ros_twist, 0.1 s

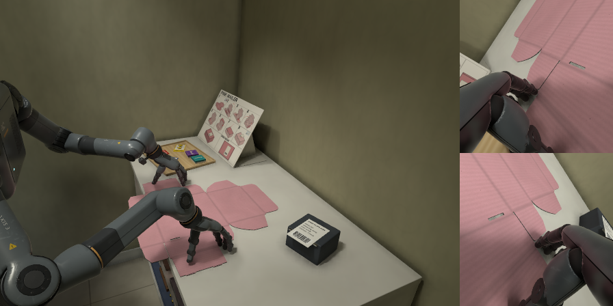R 585 -263 20, -4 -18 -98, 96 25 -8, 96, tips 17 -13 122, 29 106 123, 6 107 125, -18 107 121. L 583 176 20, -4 17 -98, -97 24 8, 96, tips 17 13 122, 29 -106 123, 6 -108 125, -18 -107 121. Base. Camera 327 -946 681, 39 82 -42, 91 -41 3

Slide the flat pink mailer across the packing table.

right_twist: {linear: {x: -0.121, y: -0.004, z: -0.001}, angular: {x: 0.00, y: 0.00, z: 0.00}}
right_gripper: {position: 0.096}
right_thumb: {thumb_x: 0.000, thumb_y: 0.000, thumb_z: 0.000}
right_index: {index_x: 0.000, index_y: 0.000, index_z: 0.000}
right_middle: {middle_x: 0.000, middle_y: 0.000, middle_z: 0.000}
right_ring: {ring_x: 0.000, ring_y: 0.000, ring_z: 0.000}
left_twist: {linear: {x: -0.127, y: 0.004, z: 0.001}, angular: {x: 0.00, y: 0.00, z: 0.00}}
left_gripper: {position: 0.096}
left_thumb: {thumb_x: 0.000, thumb_y: 0.000, thumb_z: 0.000}
left_index: {index_x: 0.000, index_y: 0.000, index_z: 0.000}
left_middle: {middle_x: 0.000, middle_y: 0.000, middle_z: 0.000}
left_ring: {ring_x: 0.000, ring_y: 0.000, ring_z: 0.000}
cmd_vel: {linear: {x: 0.000, y: 0.000}, angular: {z: 0.00}}
